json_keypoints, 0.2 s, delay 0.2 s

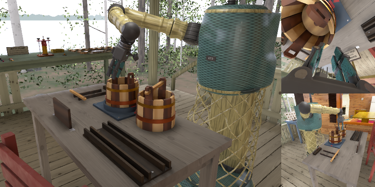R 687 -250 999, 22 -35 -91, 88 47 3, 34. Base. Camera 1326 687 1271, -63 -71 -32, -75 66 1
{"arm": {"points": [661.2, -208.4, 1108.4, 663.4, -263.1, 998.3, 710.7, -237.8, 999.7]}, "base": [0.0, 0.0, 0.000]}

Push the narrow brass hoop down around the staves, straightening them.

{"arm": {"points": [660.9, -206.8, 1082.3, 663.1, -261.6, 972.2, 710.3, -236.2, 973.6]}, "base": [-0.1, 0.0, 0.000]}
